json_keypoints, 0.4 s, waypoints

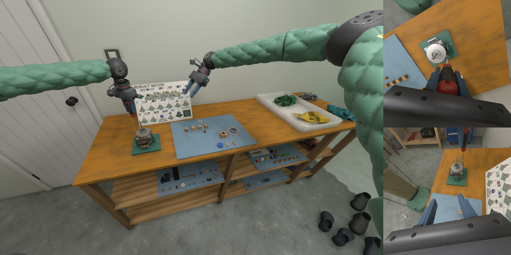R 819 75 1161, -46 55 -70, 77 64 0, 50. L 723 381 1098, 0 0 -100, 34 94 0, 33. Camera 150 10 1460, 78 6 -63, 7 -100 0
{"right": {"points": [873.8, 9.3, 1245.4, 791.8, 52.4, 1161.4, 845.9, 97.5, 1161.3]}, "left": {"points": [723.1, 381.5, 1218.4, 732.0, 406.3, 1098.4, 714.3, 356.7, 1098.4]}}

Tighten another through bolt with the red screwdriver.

{"right": {"points": [873.5, 9.2, 1245.5, 791.6, 52.5, 1161.4, 845.8, 97.5, 1161.4]}, "left": {"points": [723.4, 381.3, 1224.1, 718.6, 399.6, 1104.0, 728.3, 362.5, 1104.1]}}
